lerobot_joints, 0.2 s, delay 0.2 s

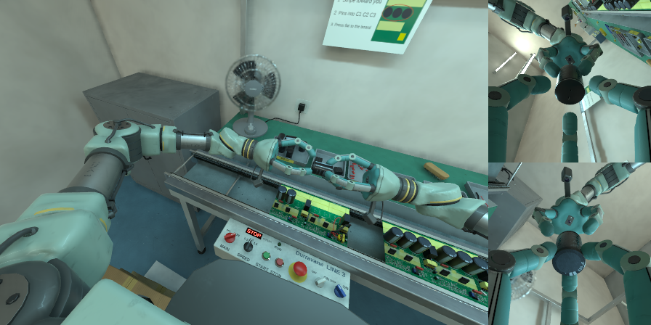R joints 77 47 -94 93 -8 53 43, 509 -17 326, -2 100 0, -20 0 98, 28, tips 0 -23 146, 19 11 146, -18 10 146. L joints 82 43 -99 96 -5 44 44, 509 42 326, 0 -100 -1, 26 1 -97, 47, tips 0 32 146, 27 -16 146, -27 -15 146. Torso joints 356. Base. Head 22 42. Camera 104 74 670, 68 26 -68, 38 -93 3
{"right_j1.pos": 76.9, "right_j2.pos": 46.9, "right_j3.pos": -94.4, "right_j4.pos": 92.7, "right_j5.pos": -8.2, "right_j6.pos": 53.4, "right_j7.pos": 43.4, "right_grip.pos": 20, "right_thumb_x.pos": 0.0, "right_thumb_y.pos": -23.4, "right_thumb_z.pos": 146.3, "right_index_x.pos": 19.2, "right_index_y.pos": 11.0, "right_index_z.pos": 145.7, "right_middle_x.pos": -18.2, "right_middle_y.pos": 10.3, "right_middle_z.pos": 146.0, "left_j1.pos": 81.8, "left_j2.pos": 43.4, "left_j3.pos": -98.9, "left_j4.pos": 95.9, "left_j5.pos": -4.9, "left_j6.pos": 43.7, "left_j7.pos": 44.0, "left_grip.pos": 33, "left_thumb_x.pos": 0.0, "left_thumb_y.pos": 32.0, "left_thumb_z.pos": 146.4, "left_index_x.pos": 27.0, "left_index_y.pos": -15.7, "left_index_z.pos": 146.3, "left_middle_x.pos": -27.2, "left_middle_y.pos": -15.3, "left_middle_z.pos": 146.0, "t1.pos": 355.8, "forward.pos": 0.0, "left.pos": 0.0, "turn_left.pos": 0.0, "pan.pos": 22.1, "tilt.pos": 42.1}

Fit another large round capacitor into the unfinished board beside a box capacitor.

{"right_j1.pos": 76.9, "right_j2.pos": 47.0, "right_j3.pos": -94.3, "right_j4.pos": 92.7, "right_j5.pos": -8.2, "right_j6.pos": 53.5, "right_j7.pos": 43.3, "right_grip.pos": 9, "right_thumb_x.pos": 0.0, "right_thumb_y.pos": -1.3, "right_thumb_z.pos": 136.1, "right_index_x.pos": -4.9, "right_index_y.pos": -4.8, "right_index_z.pos": 130.7, "right_middle_x.pos": 5.9, "right_middle_y.pos": -5.4, "right_middle_z.pos": 130.9, "left_j1.pos": 82.1, "left_j2.pos": 46.2, "left_j3.pos": -99.1, "left_j4.pos": 95.4, "left_j5.pos": -6.7, "left_j6.pos": 47.7, "left_j7.pos": 43.5, "left_grip.pos": 35, "left_thumb_x.pos": 0.0, "left_thumb_y.pos": 33.1, "left_thumb_z.pos": 146.3, "left_index_x.pos": 28.2, "left_index_y.pos": -16.6, "left_index_z.pos": 146.2, "left_middle_x.pos": -28.5, "left_middle_y.pos": -16.1, "left_middle_z.pos": 145.9, "t1.pos": 355.8, "forward.pos": 0.0, "left.pos": 0.0, "turn_left.pos": 0.0, "pan.pos": 22.0, "tilt.pos": 42.1}
